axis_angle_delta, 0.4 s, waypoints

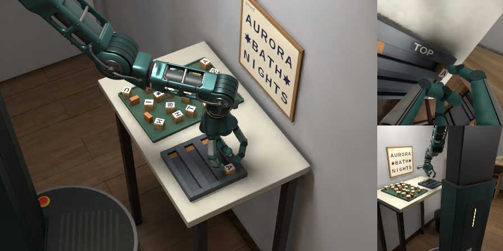R 544 -155 54, 16 -34 -93, 39 -84 37, 40, tips 0 30 107, 24 14 152, -24 14 152. Base. Camera 391 -1190 1357, 4 67 -74, 100 -8 -2

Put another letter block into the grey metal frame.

position: -9.6 11.2 0.7; rotation: 0.01 -0.16 0.99 15.5; gripper: 3.9; thumb: 0.0 0.0 -0.1; index: 0.0 0.0 0.0; middle: 0.0 0.0 0.0
base: 0.0 0.0 0.0
